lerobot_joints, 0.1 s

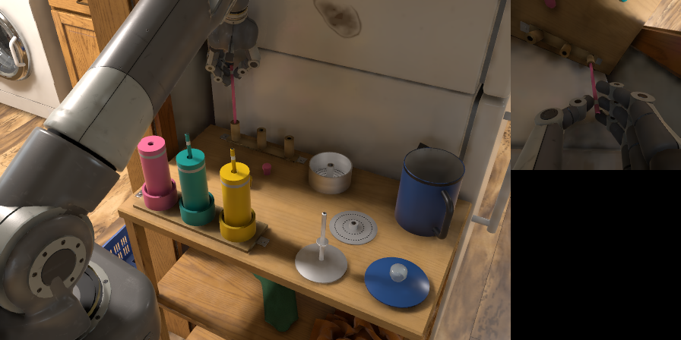R joints -1 59 36 62 -42 57 -104, 788 311 211, 22 27 -94, -52 84 12, 5, tips 0 -15 175, 30 8 177, 0 13 178, -30 10 178. Torso joints 852. Base. Camera -95 -447 823, 61 48 -62, 60 -80 -3
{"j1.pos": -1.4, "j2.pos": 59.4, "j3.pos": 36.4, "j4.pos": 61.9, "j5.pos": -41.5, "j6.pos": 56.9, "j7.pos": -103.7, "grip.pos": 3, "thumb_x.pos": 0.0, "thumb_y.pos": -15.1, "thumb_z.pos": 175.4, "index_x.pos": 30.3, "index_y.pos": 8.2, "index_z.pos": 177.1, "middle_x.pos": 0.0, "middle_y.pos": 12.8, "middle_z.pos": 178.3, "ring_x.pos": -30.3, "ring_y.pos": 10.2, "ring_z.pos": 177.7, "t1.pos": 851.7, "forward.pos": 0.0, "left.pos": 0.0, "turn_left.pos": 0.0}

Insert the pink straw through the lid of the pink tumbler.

{"j1.pos": -1.6, "j2.pos": 57.6, "j3.pos": 36.7, "j4.pos": 60.8, "j5.pos": -41.4, "j6.pos": 60.0, "j7.pos": -105.0, "grip.pos": 0, "thumb_x.pos": 0.0, "thumb_y.pos": -13.0, "thumb_z.pos": 174.7, "index_x.pos": 30.3, "index_y.pos": 8.4, "index_z.pos": 177.0, "middle_x.pos": 0.0, "middle_y.pos": 10.2, "middle_z.pos": 177.6, "ring_x.pos": -30.3, "ring_y.pos": 10.0, "ring_z.pos": 176.9, "t1.pos": 851.8, "forward.pos": 0.0, "left.pos": 0.0, "turn_left.pos": 0.0}
